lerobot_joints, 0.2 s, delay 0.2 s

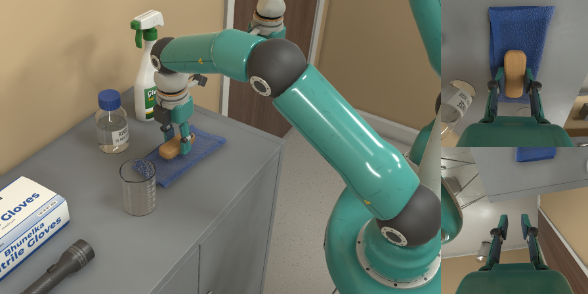R joints -27 30 89 -20 70 -48, 484 -54 145, 3 0 -100, 99 -12 3, 26. L joints -7 44 77 -16 63 -81, 575 146 39, -1 -10 -99, -99 11 0, 35. Torso joints 532. Camera 9 939 803, 39 -68 -62, -85 -53 4
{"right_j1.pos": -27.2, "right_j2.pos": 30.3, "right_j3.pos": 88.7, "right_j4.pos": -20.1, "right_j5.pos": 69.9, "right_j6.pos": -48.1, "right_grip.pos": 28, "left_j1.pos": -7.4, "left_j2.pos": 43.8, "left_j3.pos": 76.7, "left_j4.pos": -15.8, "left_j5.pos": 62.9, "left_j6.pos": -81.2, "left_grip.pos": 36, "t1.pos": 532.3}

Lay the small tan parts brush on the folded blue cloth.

{"right_j1.pos": -27.2, "right_j2.pos": 30.3, "right_j3.pos": 88.7, "right_j4.pos": -20.1, "right_j5.pos": 69.9, "right_j6.pos": -48.1, "right_grip.pos": 28, "left_j1.pos": -7.4, "left_j2.pos": 43.7, "left_j3.pos": 77.2, "left_j4.pos": -15.9, "left_j5.pos": 62.5, "left_j6.pos": -81.1, "left_grip.pos": 60, "t1.pos": 532.3}
